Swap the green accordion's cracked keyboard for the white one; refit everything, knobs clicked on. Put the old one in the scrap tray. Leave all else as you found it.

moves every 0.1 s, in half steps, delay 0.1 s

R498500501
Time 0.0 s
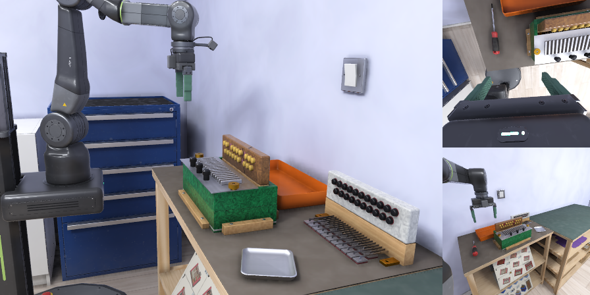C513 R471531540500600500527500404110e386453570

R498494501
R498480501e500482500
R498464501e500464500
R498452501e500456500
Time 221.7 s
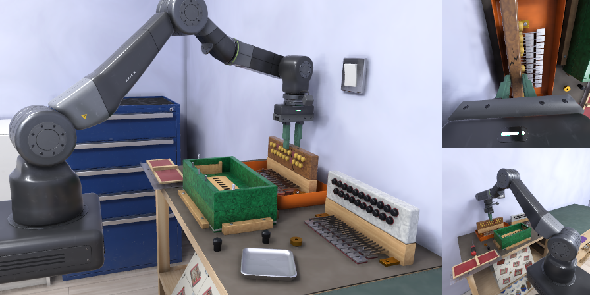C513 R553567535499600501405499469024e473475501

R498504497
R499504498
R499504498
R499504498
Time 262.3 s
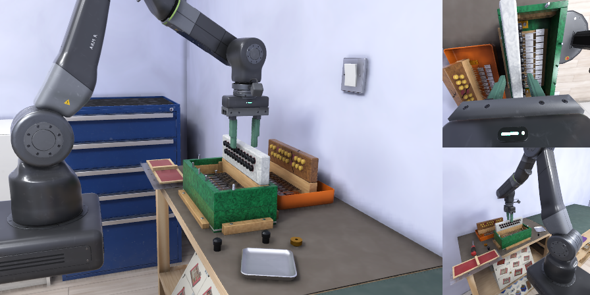C513 R514557494499600500405499469046e441443475

R483476534496434491500
R478488545494416487500
R477494551494410487500
R475498554495408489500
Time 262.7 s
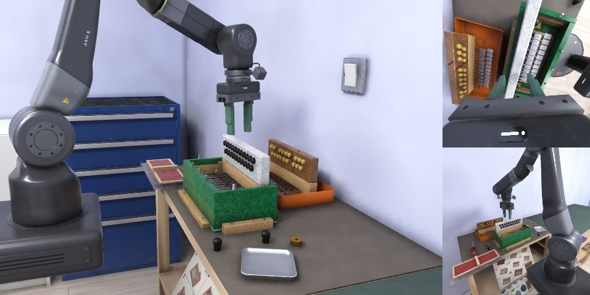C513 R510549501506600499426503432046e434441475

R476500556495408489500
R473498556494408487500
R473498558492408489500
R474498553485410489500
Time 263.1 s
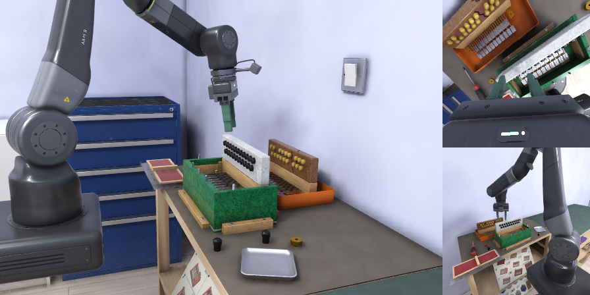C513 R505549514515599501488503401046e428439477

R477498548479412488500
R479498547478412486500
R477498548475410486500
R476498549475410486500
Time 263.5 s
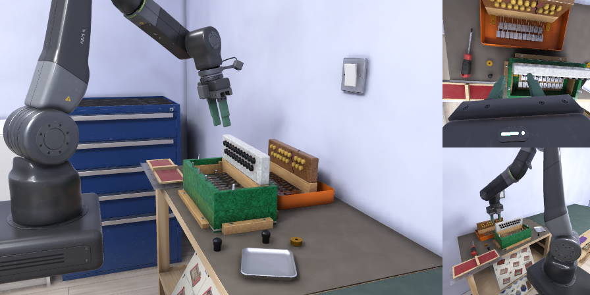C513 R500548525524597500554487417046e424439480

R477500551476412487500
R479506549476412487500
R478510552475412486500
R477514551475412486500
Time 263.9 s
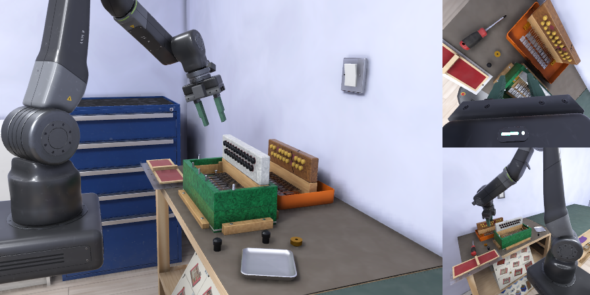C513 R495549535533595501588470464046e422440483

R477520551474414487500
R479530549468416486500
R476538549461418483500
R477548548457420481500
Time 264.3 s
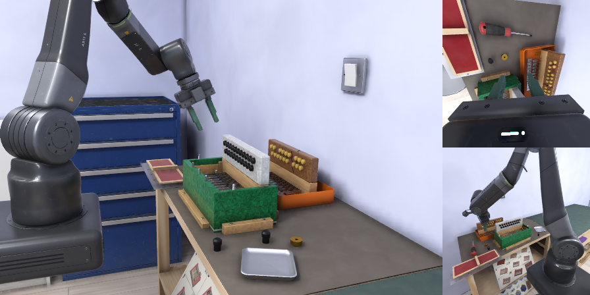C513 R489554548541591506582460541046e421442490

R479552549458420483500
R479558547458420483500
R478560545458420483500
R480556541458422483500
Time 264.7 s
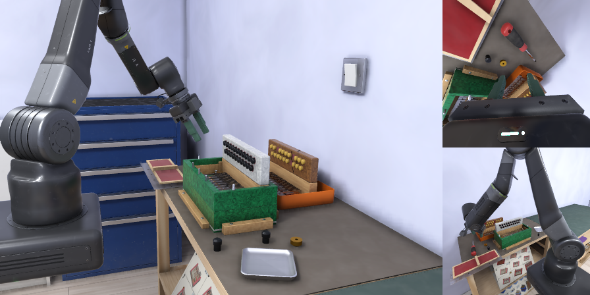C513 R484565559551586506535474590046e422448504

R485550535462428485500
R488546525477454492500
R492538516492480496500
R495522506
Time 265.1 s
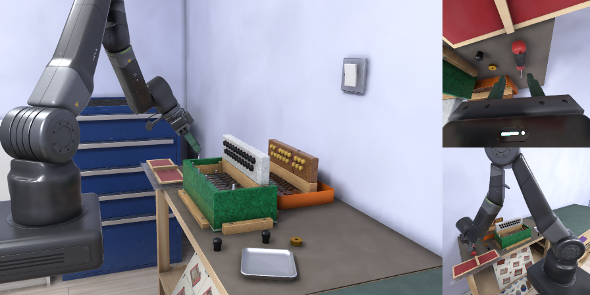C513 R481577567556582509485499599046e424455515

hold
hold
hold
R499498498500500500500
